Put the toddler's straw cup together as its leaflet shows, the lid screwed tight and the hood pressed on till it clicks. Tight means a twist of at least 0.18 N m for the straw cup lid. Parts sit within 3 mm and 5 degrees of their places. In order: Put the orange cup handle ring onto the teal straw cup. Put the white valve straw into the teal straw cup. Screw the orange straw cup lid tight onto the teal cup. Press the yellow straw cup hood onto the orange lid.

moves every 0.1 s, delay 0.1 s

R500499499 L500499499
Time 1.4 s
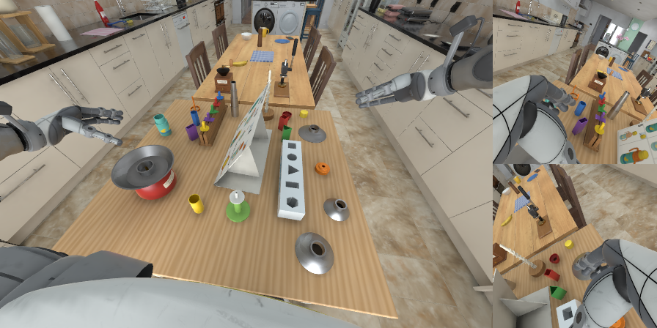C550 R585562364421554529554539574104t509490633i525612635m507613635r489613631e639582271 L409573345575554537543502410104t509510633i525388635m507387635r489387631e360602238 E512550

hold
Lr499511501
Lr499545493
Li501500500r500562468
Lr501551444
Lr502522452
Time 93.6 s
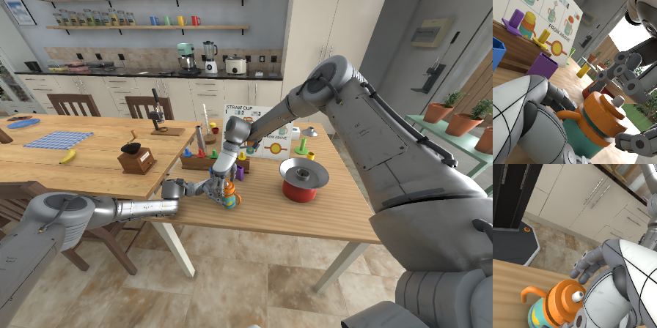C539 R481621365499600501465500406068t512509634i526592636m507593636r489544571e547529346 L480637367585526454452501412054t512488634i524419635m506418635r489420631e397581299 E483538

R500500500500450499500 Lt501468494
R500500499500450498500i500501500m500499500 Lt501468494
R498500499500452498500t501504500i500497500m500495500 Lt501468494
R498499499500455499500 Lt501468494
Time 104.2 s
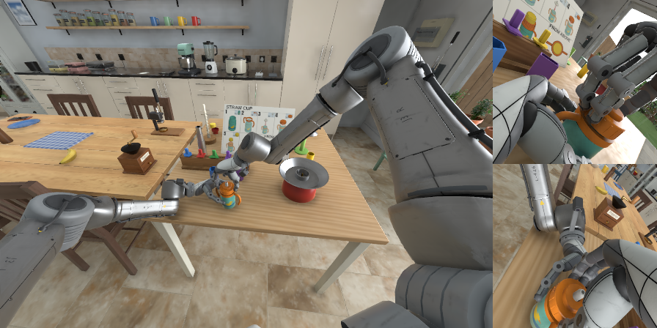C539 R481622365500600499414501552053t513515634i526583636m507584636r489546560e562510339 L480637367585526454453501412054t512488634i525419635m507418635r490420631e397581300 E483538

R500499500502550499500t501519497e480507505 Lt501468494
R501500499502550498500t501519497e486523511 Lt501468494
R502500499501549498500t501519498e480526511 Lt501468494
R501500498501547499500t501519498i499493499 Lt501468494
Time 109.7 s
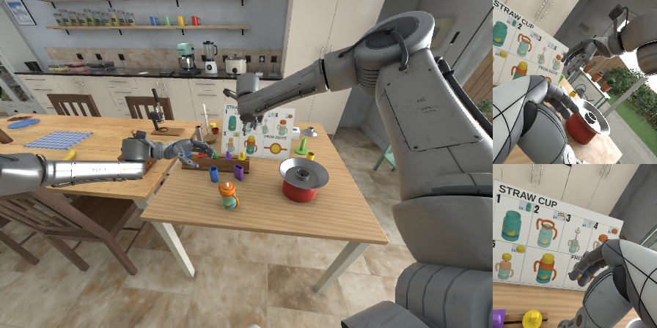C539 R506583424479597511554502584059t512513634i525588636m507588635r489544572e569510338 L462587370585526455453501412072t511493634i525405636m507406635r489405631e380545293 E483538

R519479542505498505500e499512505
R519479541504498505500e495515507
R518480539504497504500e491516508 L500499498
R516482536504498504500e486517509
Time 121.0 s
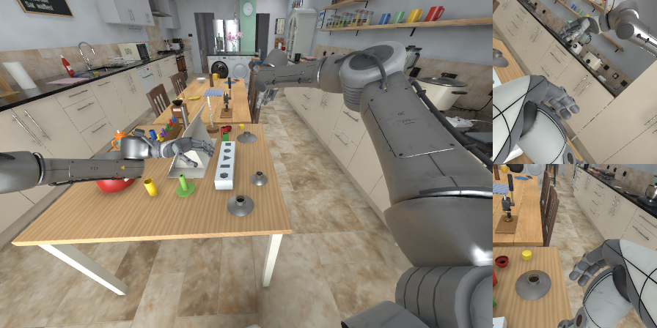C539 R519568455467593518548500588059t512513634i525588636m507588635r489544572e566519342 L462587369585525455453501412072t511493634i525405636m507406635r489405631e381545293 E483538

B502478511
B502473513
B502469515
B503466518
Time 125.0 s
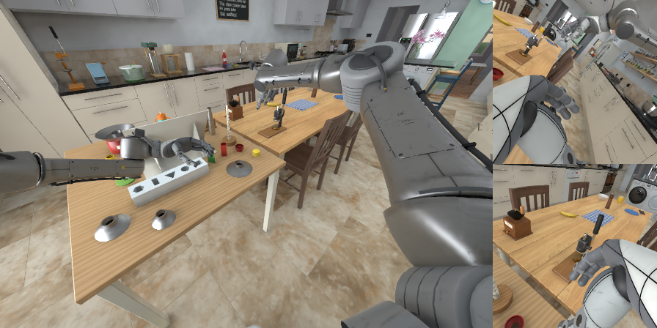C539 R519568455467593518548500588059t512513634i525588636m507588635r489544572e565519342 L461587369585526455453501412072t511493634i525405636m507406635r489405631e380545293 E483538

B503467517
B503471515
B502475513
B501479511
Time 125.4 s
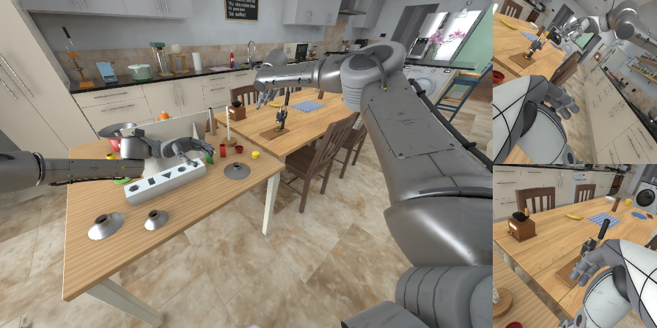C539 R519568455467593518548500588059t512513634i525588636m507588635r489544572e565519342 L461587369585526455453501412072t511493634i525405636m507406635r489405631e380545292 E483538

B501483508
B501487506
B501492504
hold
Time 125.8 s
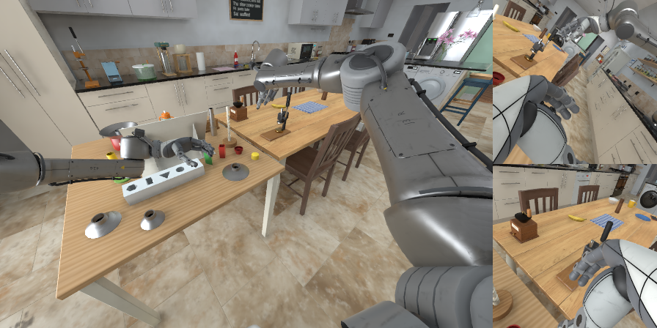C539 R519568455467593518548500588059t512513634i525588636m507588635r489544572e565519342 L461587369585526455453501412072t511493634i525405636m507406635r489405631e380545292 E483538

hold
hold
hold
hold
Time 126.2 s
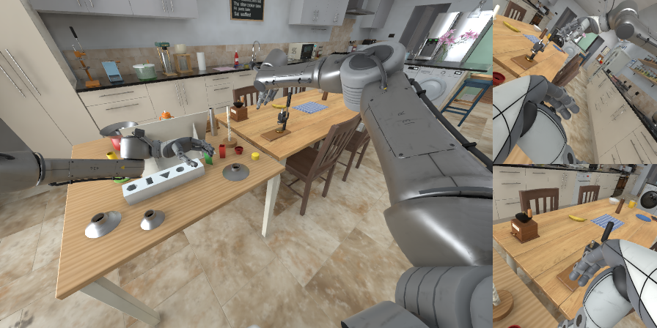C539 R519568455467593518548500588059t512513634i525588636m507588635r489544572e566519342 L462587369585525455453501412072t511493634i525405636m507406635r489405631e380545293 E483538

R501507498
R500517497
R500531496
R500542495500501500500
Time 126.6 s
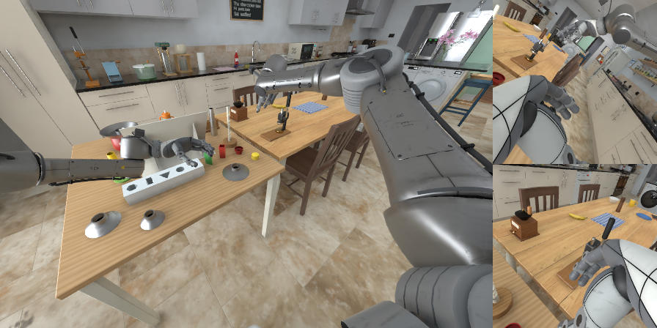C539 R519576454467593518548500588059t512513634i525588636m507588635r489544572e567522343 L462587369585525455453501412072t511493634i525405636m507406635r489405631e380545293 E483538

R501549495e499521506
R501551495
R500552495501501500500
R500554495
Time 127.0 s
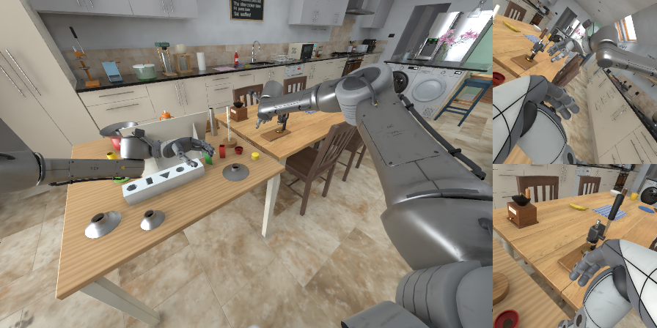C539 R519599453468593518549500587059t512513634i525588636m507588635r489544572e568531345 L462587369585526455453501412072t511493634i525405636m507406635r489405631e380545293 E483538

R501553495500501501500e494533507
R501552495e492531505
R500549495
R500545495501501500500
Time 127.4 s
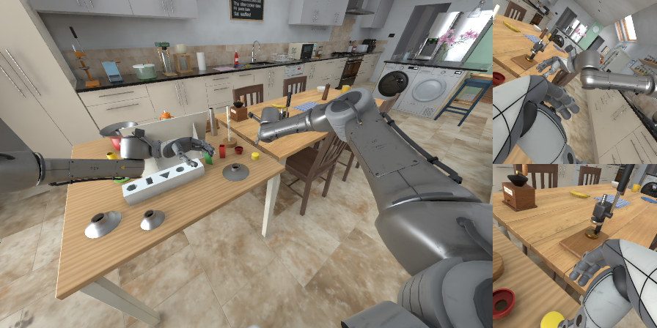C539 R519623452468593518550500587059t512513634i525588636m507588635r489544572e567544347 L462587369585526455453501412072t511493634i525405636m507406635r489405631e380545293 E483538

R500534496
R501522497
R500509497
R500501498
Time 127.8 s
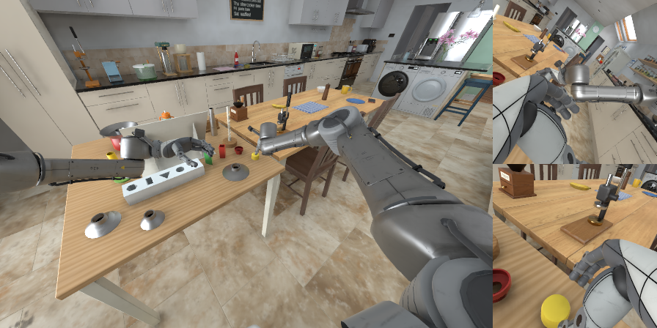C539 R519634451468593519550500586059t512513634i525588636m507588635r489544572e566552347 L462587369585526455453501412072t511493634i525405636m507406635r489405631e380545292 E483538

R501499498
hold
hold
R499501499
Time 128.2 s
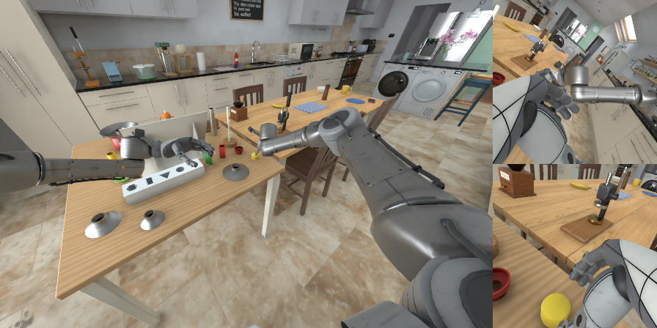C539 R519634451468593519550500586059t512513634i525588636m507588635r489544572e567552347 L462587369585525455453501412072t511493634i525405636m507406635r489405631e380545293 E483538

R497504499
R495508499
R494511500499500500500e483513501
R494514501e481515500
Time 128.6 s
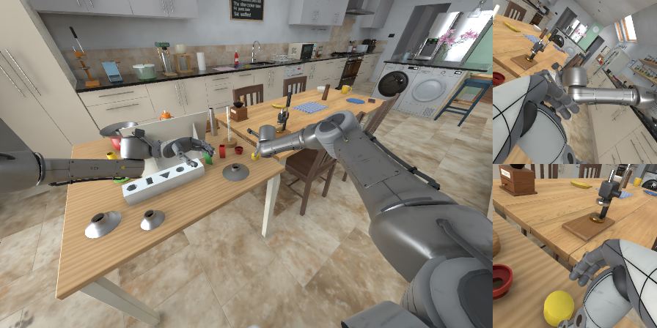C539 R517638451467593518550501586059t512513634i525588636m507588635r489544572e563556348 L461587369585526455453501412072t511493634i525405636m507406635r489405631e380545293 E483538

R495513501t500502500i500498500m500498500e483517500
R495512500t501505500i500495500m500495500e485518500
R496510500i500495500m500495500e486515498
R497507499t501504500i500495500m500495500
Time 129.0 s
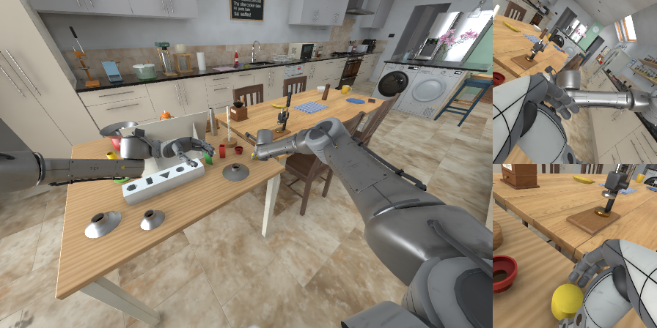C539 R515644452467593518550501586051t513517634i525584636m507584635r489544572e558561348 L462587369585526455453501412072t511493634i525405636m507406635r489405631e380545293 E483538

R499503499t501504500i500495500m500495500
R499501498i500495500m500495500
Rt501504500i500495500m500495500
R501499498t500499500i500494500m500500499
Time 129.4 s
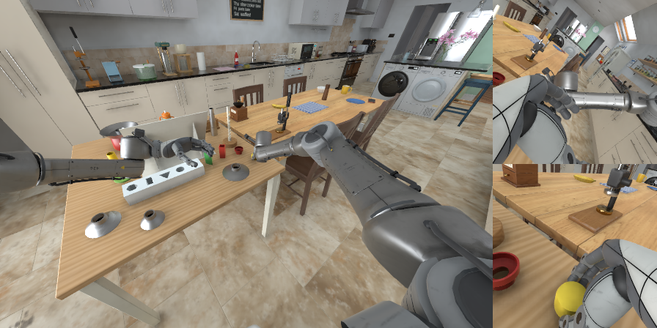C539 R515645453468593518550501586043t513520634i526579636m507579636r489544572e557562348 L462587369585525455453501412072t511493634i525405636m507406635r489405631e380545293 E483538

Rt501511498i500495499m500495498r500500499
Rt502524495i499491498m500490497r500500497
Rt503533491i498487496m499486496
Rt503531491i498486496r500500497
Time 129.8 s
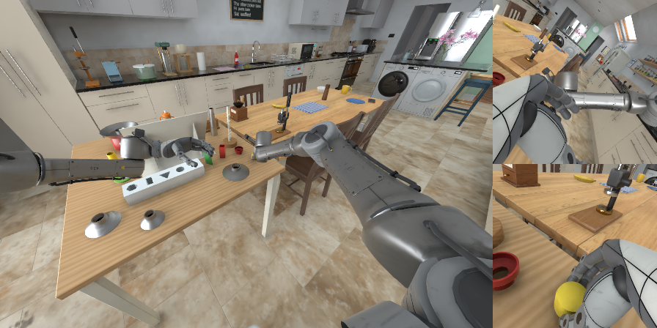C539 R515645453468593518550501586040t514522634i526577635m507578635r489544569e557562348 L462587369585525455453501412072t511493634i525405636m507406635r489405631e380545293 E483538

Rt503531491i498484496m500484495r500500497
Rt503531491r500500497
Rt503531491r500501497
Rt503531491r500501497
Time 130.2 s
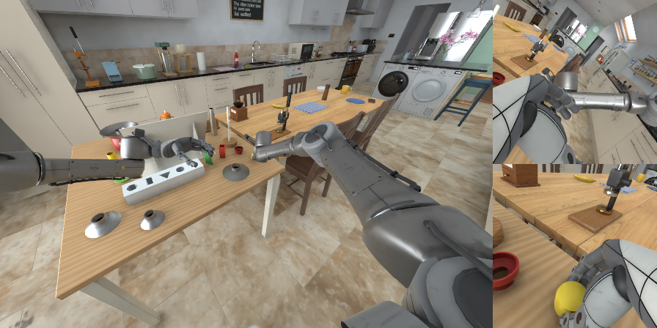C539 R515645453468593518550501586040t514522634i526577635m507578635r489544565e557562348 L462587369585525455453501412072t511493634i525405636m507406635r489405631e380545293 E483538

Rt503531491r500501497
R501498498t503531491m499484495r500501497
Rt503531491
Rt503531491r500501498
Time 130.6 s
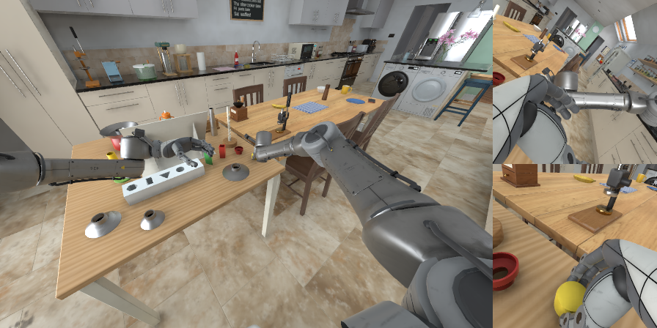C539 R515645453468593518550501586040t514522634i526577635m507578635r489546561e557562348 L462587369585525455453501412072t511493634i525405636m507406635r489405631e380545293 E483538

Rt503531491r500501499
R500497497t503531491
R500494497t503531491
R500486498t503531491
R499475498t503531491
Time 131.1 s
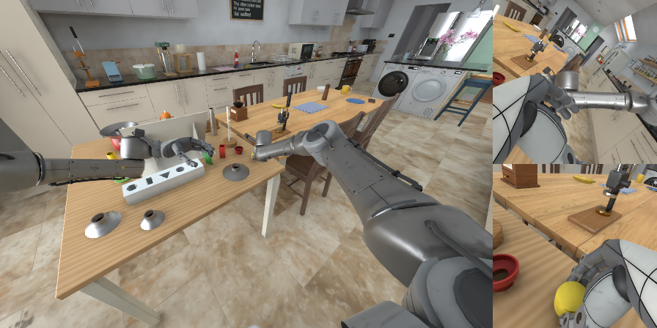C539 R515642453467593518550501586040t514522634i526577635m507578635r489546560e558560348 L462587369585525455453501412072t511493634i525405636m507406635r489405631e380545292 E483538

R496464497500498500500t503531491
R492456497500497500500t503531491e501473500
R489452498500496500500t503531491e497471499
R486449498500494500500t503531491e495473500
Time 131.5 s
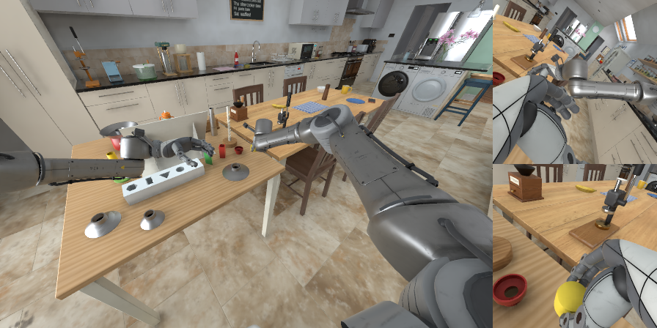C539 R512624453467593518547500588040t514522634i526577635m507578635r489546560e561547348 L462586369585525455453501412072t511493634i525405636m507406635r489405631e380545293 E483538

R484449498500493500500t503531491e494474498
R484449498500493500500t503531491
R484450497499494500500t503531491
R485449498499494500500t503531491
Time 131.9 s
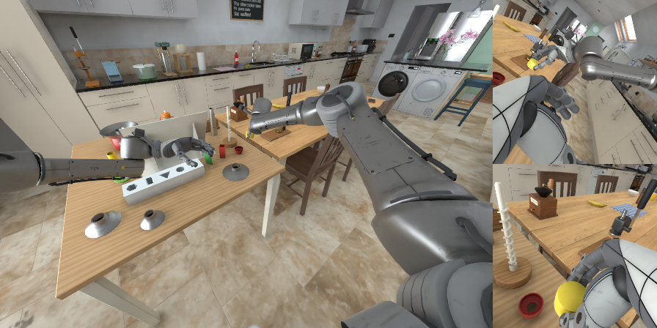C539 R505603453465593514538500593040t514522634i526577635m507578635r489546560e560535347 L462587369585525455453501412072t511493634i525405636m507406635r489405631e380545293 E483538

R485449498500494500500t503531491
R484449498500494500500t503531491e483483497
R485451498500494500500t503531491e480485497
R485453498500494499500t503531491e479490497
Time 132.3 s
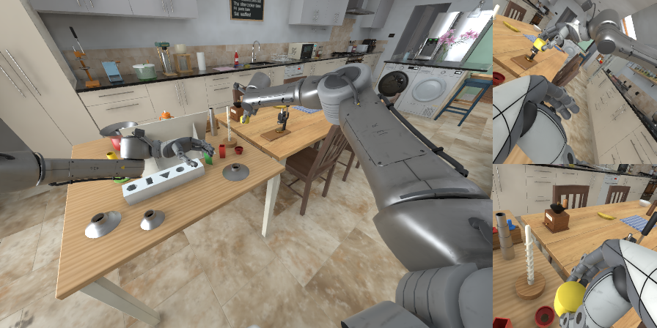C539 R498581452464593510529501596040t514522634i526577635m507578635r489546560e556526345 L462587369585525455453501412072t511493634i525405636m507406635r489405631e380545293 E483538

R488462498500495499500t503531491e480495498
R492473498500497500500t503531491
R496486497500498500500t503531491
R499494498t503531491
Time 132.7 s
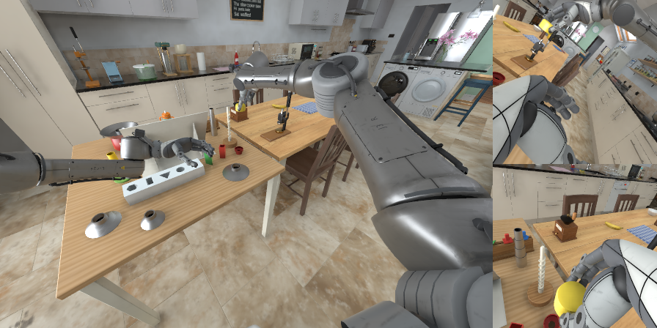C539 R494569452464593508524501597040t514522634i526577635m507578635r489546560e552523344 L462587369585525455453501412072t511493634i525405636m507406635r489405631e380546293 E483538

Rt503531491
Rt503531491
Rt503531491
Rt503531491 B500501500
Rt503531491 B499506498
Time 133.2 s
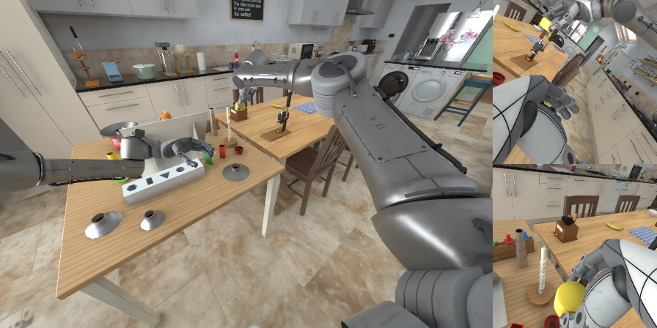C539 R493569452464593508523501597040t514522634i526577635m507578635r489546560e551523344 L462587369585526455453501412072t511493634i525405636m507406635r489405631e380546293 E483538

Rt503531491 B497513495
Rt503531491 B495519493
Rt503531491 B493525491
R499497496t503531491 B492532488
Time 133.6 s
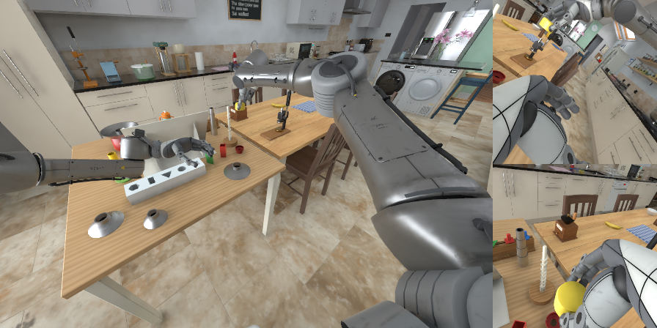C539 R493569452464593508523501597040t514522634i526577635m507578635r489546560e551523344 L461587369585526455453501412072t511493634i525405636m507406635r489405631e380545292 E483538

Rt503531491 B491538486
Rt503531491 B490543484
Rt503531491 B488547482
Rt503531491 B487552481
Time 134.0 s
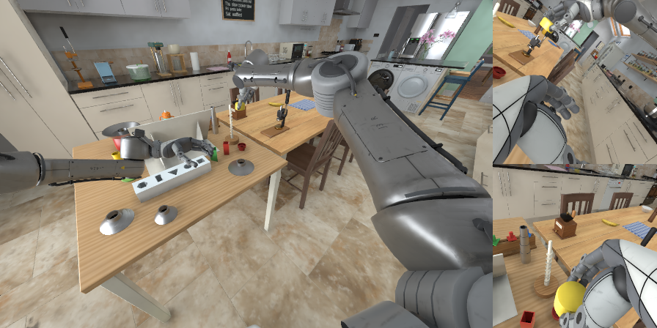C539 R493569452464593508523501597040t514522634i526577635m507578635r489546560e551523344 L461587369585525455453501412072t511493634i525405636m507406635r489405631e380545292 E483538

Rt503531491 B487557479
Rt503531491 B486561477
Rt503531491 B485563477
Rt503531491 B485565476
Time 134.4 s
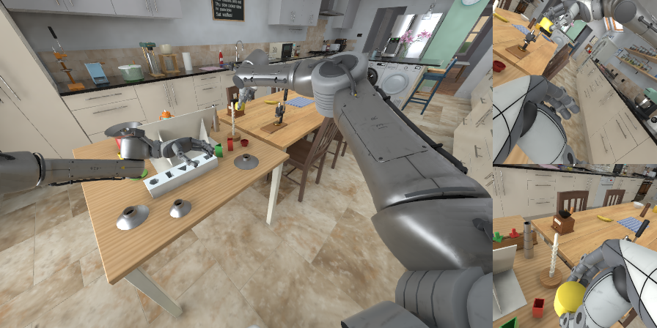C539 R493569452464593508523501597040t514522634i526577635m507578635r489546560e551523344 L462587369585525455453501412072t511493634i525405636m507406635r489405631e380546293 E483538

Rt503531491 B484568475
Rt503531491 B484569475
Rt503531491 B484569474
Rt503531491 B484569474
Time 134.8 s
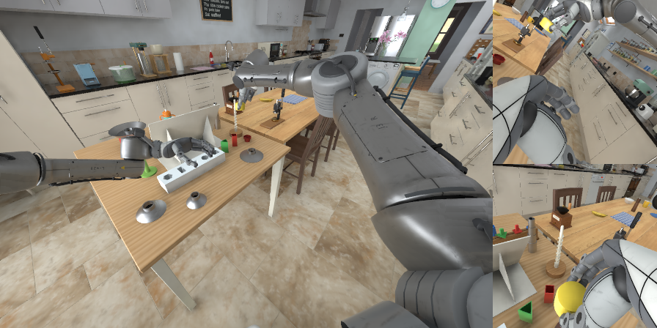C539 R493568452464593508523501597040t514522634i526577635m507578635r489546560e551523344 L462587369585525455453501412072t511493634i525405636m507406635r489405631e380546293 E483538

R501500498t503531491 B484568475
Rt503531491 B484567475
Rt503531491 B485566476
Rt503531491 B486563477
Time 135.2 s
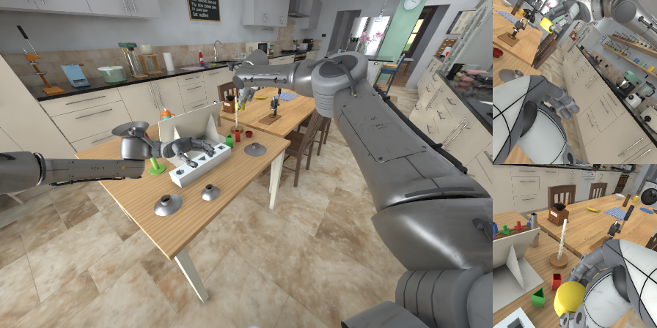C539 R494569452464593508523501597040t514522634i526577635m507578635r489546560e551523344 L462587369585525455453501412072t511493634i525405636m507406635r489405631e380546293 E483538

Rt503531491 B486559478
Rt502531491 B486555479
Rt502531491 B488551481
Rt502531491 B489547483
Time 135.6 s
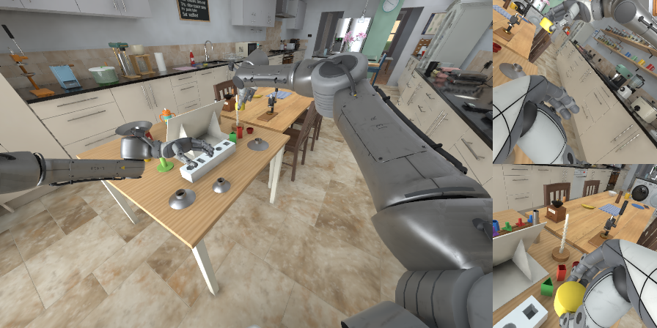C539 R494569452464593508523500597040t514522634i526577635m507578635r489546560e551523344 L462587370585525455453501412072t511493634i525405636m507406635r489405631e381546293 E483538

Rt502531491 B490542485
Rt502531491 B491536487
Rt502531491 B493530488
Rt502531491 B494524491
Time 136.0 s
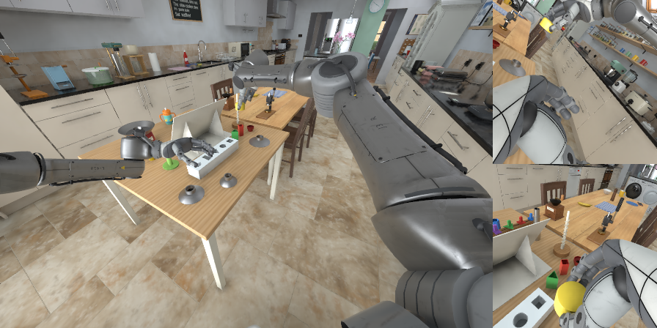C539 R494569452464593508523500597040t514522634i526577635m507578635r489546560e552523344 L462587370585525455453501412072t511493634i525405636m507406635r489405631e381546293 E483538

Rt502531491 B495518493
Rt502531491 B497511496
Rt502531491 B499505498
Rt502531491 B501503499
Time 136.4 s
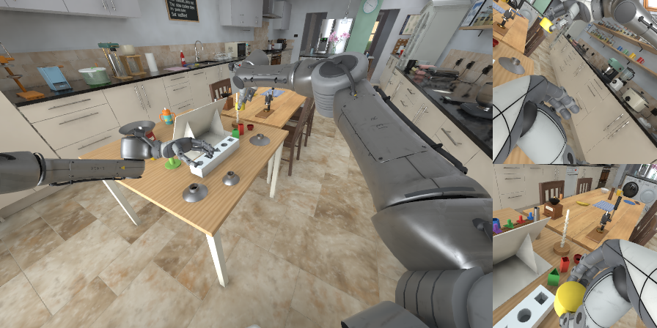C539 R494569452464593508523500597040t514522634i526577635m507578635r489546560e552523344 L462587370585525455453501412072t511493634i525405636m507406635r489405631e381546293 E483538

Rt502531491 B503504499
Rt502531491 B506507498
Rt502531491 B508511497
Rt502531491 B510515497
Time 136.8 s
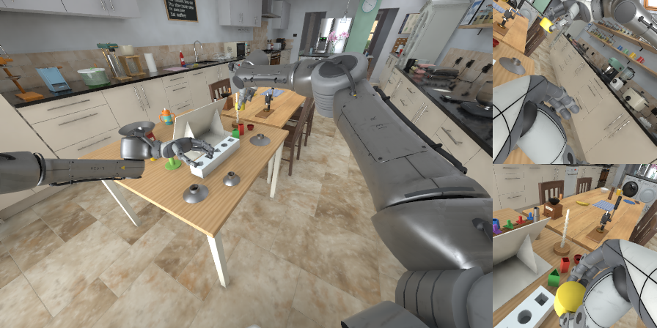C539 R493569452464593508523501597040t514522634i526577635m507578635r489546560e551523344 L461587369585526455453501412072t511493634i525405636m507406635r489405631e380546293 E483538

Rt502531491 B513519496
Rt502531491 B515522495
Rt502531491 B517525494
Rt502531491 B520528493
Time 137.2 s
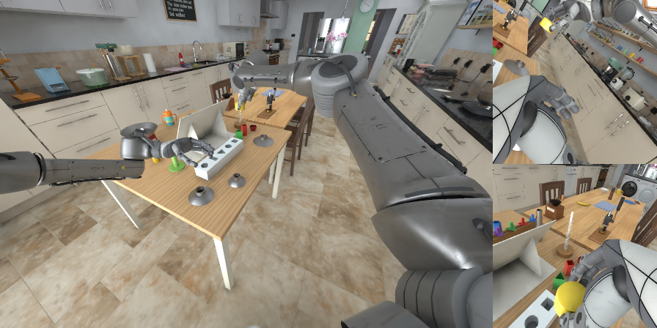C539 R493569452464593508523501597040t514522634i526577635m507578635r489546560e551523344 L461587370585526455453501412072t511493634i525405636m507406635r489405631e380546293 E483538

Rt502531491 B522531492
Rt502531491 B524534492
Rt502531491 B526537492
Rt502531491 B528540491
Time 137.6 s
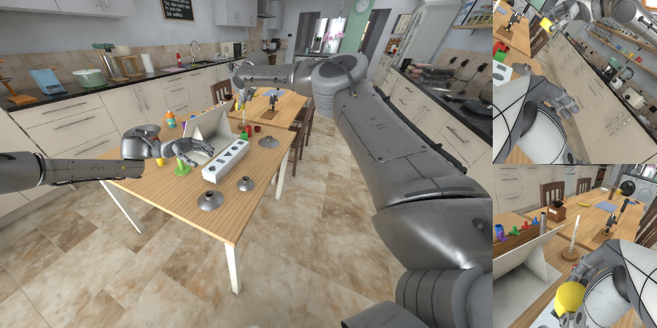C539 R493569452464593508523501597040t514522634i526577635m507578635r489546560e551523344 L461587369585526455453501412072t511493634i525405636m507406635r489405631e380546293 E483538

Rt502531491 B529542489
Rt502531491 B531544489
Rt502531491 B533547489
Rt502531491 B535549488
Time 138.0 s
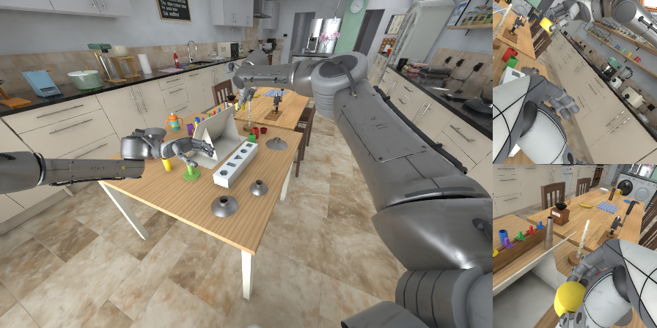C539 R493569452464593508523501597040t514522634i526577635m507578635r489546560e551523344 L461587369585526455453501412072t511493634i525405636m507406635r489405631e380546293 E483538

Rt502531491 B536551488
Rt502531491 B537553488
Rt502531491 B538555487
Rt502531491 B540556486
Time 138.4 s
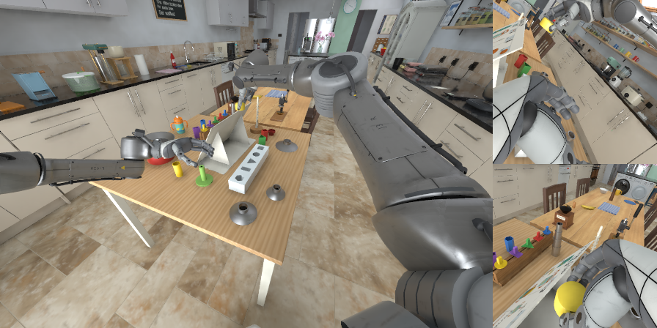C539 R493569452464593508523501597040t514522634i526577635m507578635r489546560e551523344 L462587369585525455453501412072t511493634i525405636m507406635r489405631e380546293 E483538

Rt502531491 B541557486
Rt502531491 B541558486
Rt502531491 B541559486
Rt502531491 B542560485
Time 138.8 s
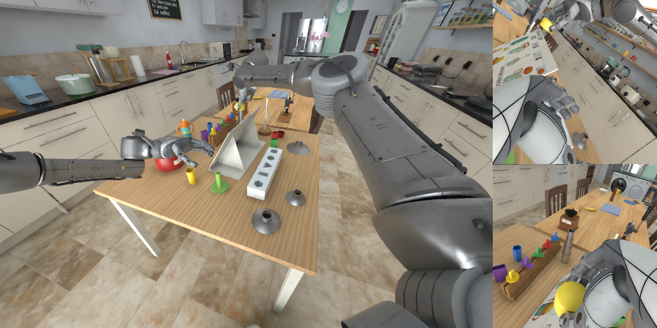C539 R493569452464593508523501597040t514522634i526577635m507578635r489546560e551523344 L462587369585525455453501412072t511493634i525405636m507406635r489405631e380546293 E483538

Rt502531491 B543560485
Rt502531491 B543561486
Rt502531491 B543561486
Rt502531491 B543561485
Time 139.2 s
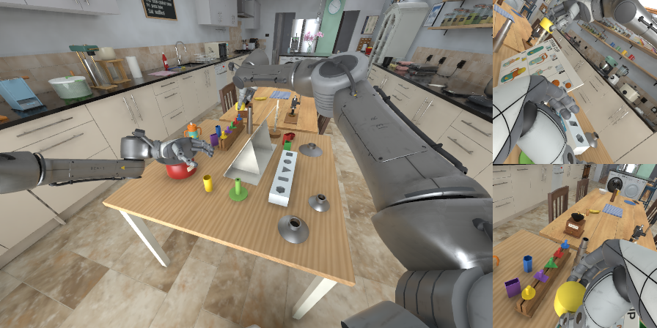C539 R494569452464593508523501597040t514522634i526577635m507578635r489546560e551523344 L462587369585525455453501412072t511493634i525405636m507406635r489405631e380546293 E483538

Rt502531491 B543560485
Rt502531491 B542560486
Rt502531491 B541559486
Rt502531491 B541558486
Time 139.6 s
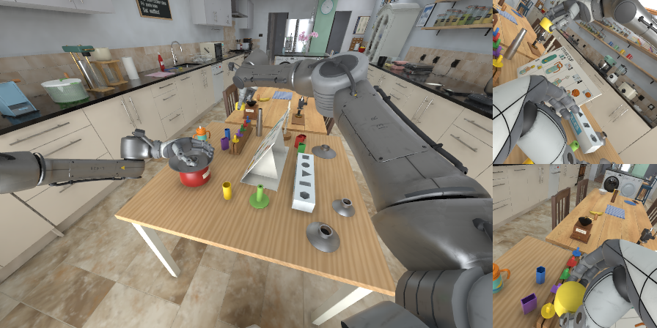C539 R494569452464593508523501597040t514522634i526577635m507578635r489546560e551523344 L462587369585525455453501412072t511493634i525405636m507406635r489405631e380546293 E483538

Rt502531491 B541557486
Rt502531491 B540556486
Rt502531491 B538555487
Rt502531491 B537553488
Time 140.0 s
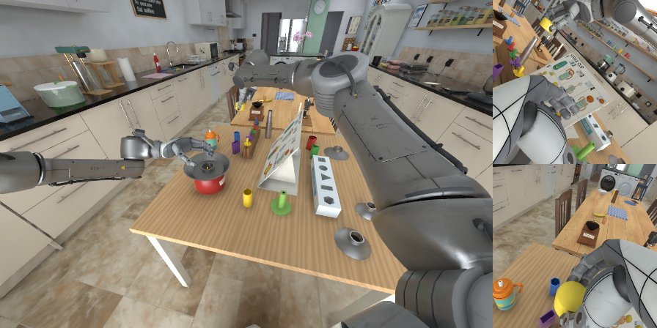C539 R494569452464593508523501597040t514522634i526577635m507578635r489546560e551523344 L462587369585525455453501412072t511493634i525405636m507406635r489405631e381545292 E483538

Rt502531491 B536551488
Rt502531491 B535549488
Rt502531491 B533547488
Rt502531491 B532545489
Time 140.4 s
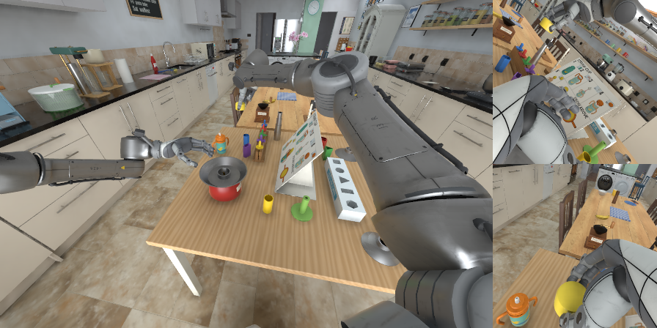C539 R494569452464593508523501597040t514522634i526577635m507578635r489546560e552523344 L462587369585525455453501412072t511493634i525405636m507406635r489405631e381545292 E483538

Rt502531491 B530543490
Rt502531491 B528540490
Rt502531491 B526537491
Rt502531491 B524534492
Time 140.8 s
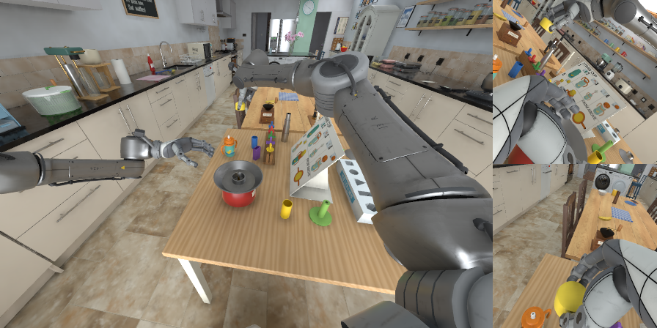C539 R494569452464593508523501597040t514522634i526577635m507578635r489546560e552523344 L462587369585525455453501412072t511493634i525405636m507406635r489405631e381545292 E483538

Rt502531491 B522531493
Rt502531491 B519528493
Rt502531491 B517525494
Rt502531491 B515522495
